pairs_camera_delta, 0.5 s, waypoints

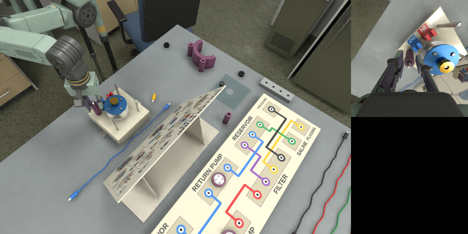R -286 -44 779, -3 47 88, 100 -6 7, 30. Base. Camera 783, 3 -47 -88

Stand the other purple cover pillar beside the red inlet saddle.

position x=-25 y=-74 z=-23 rotation rx=+0.2 ry=-5.6 rz=-10.6 grip=+11 | base forward=+0 left=+0 turn_left=+0.0
